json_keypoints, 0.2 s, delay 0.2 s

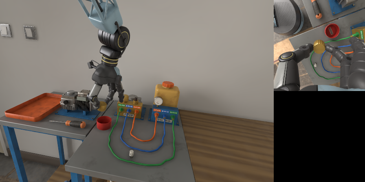R 597 -293 181, 1 21 -98, 100 -7 0, 33, tips 0 -29 175, 30 95 176, 0 27 177, -30 97 176. Camera 166 -672 457, 84 42 -35, 48 -88 8
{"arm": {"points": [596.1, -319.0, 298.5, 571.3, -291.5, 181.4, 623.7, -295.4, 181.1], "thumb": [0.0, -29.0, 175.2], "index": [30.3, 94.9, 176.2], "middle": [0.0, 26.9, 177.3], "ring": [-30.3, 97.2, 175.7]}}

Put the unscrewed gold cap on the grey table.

{"arm": {"points": [563.4, -299.7, 248.3, 549.2, -276.3, 129.9, 579.1, -299.1, 127.8], "thumb": [0.0, -4.7, 166.2], "index": [30.3, 94.8, 176.3], "middle": [0.0, -10.2, 160.3], "ring": [-30.3, 96.9, 175.9]}}
